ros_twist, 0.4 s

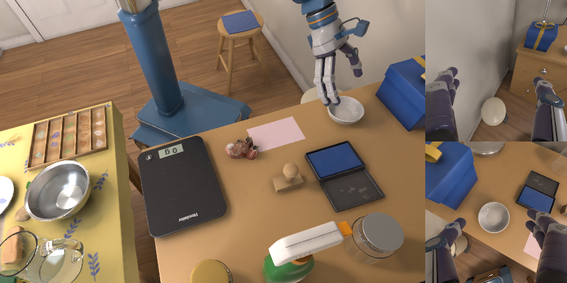R 733 -215 98, 56 -20 -80, -25 -97 7, 106, tips 0 -62 145, 12 61 147, -12 61 147. L 630 231 188, 82 -20 -53, -31 -94 -11, 126, tips 0 75 145, 12 -74 147, -12 -74 147. Camera 731 -732 556, -35 44 -82, 87 49 -11

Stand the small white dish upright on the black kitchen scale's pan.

right_twist: {linear: {x: 0.001, y: 0.005, z: -0.018}, angular: {x: 0.15, y: 0.00, z: -0.29}}
right_gripper: {position: 0.106}
right_thumb: {thumb_x: 0.000, thumb_y: 0.000, thumb_z: 0.000}
right_index: {index_x: 0.000, index_y: 0.000, index_z: 0.000}
right_middle: {middle_x: 0.000, middle_y: 0.000, middle_z: 0.000}
left_twist: {linear: {x: 0.000, y: 0.000, z: 0.000}, angular: {x: 0.00, y: 0.00, z: 0.00}}
left_gripper: {position: 0.126}
left_thumb: {thumb_x: 0.000, thumb_y: 0.000, thumb_z: 0.000}
left_index: {index_x: 0.000, index_y: 0.000, index_z: 0.000}
left_middle: {middle_x: 0.000, middle_y: 0.000, middle_z: 0.000}
